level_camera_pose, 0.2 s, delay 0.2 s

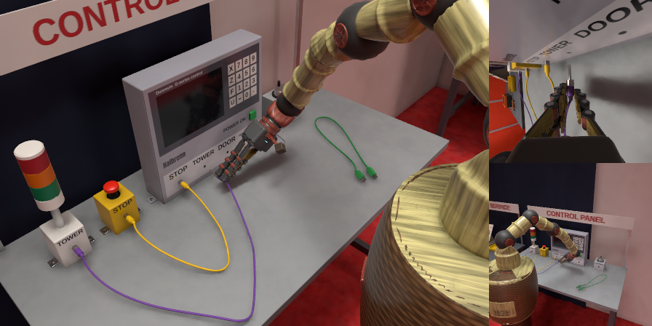R -72 824 965, -68 64 -36, 46 75 47, 13. Base. Camera 1735, -1 63 78, 100 2 0
R482706491432564464546575547013 B500500500

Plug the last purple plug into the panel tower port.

R481706491432564463546575547000
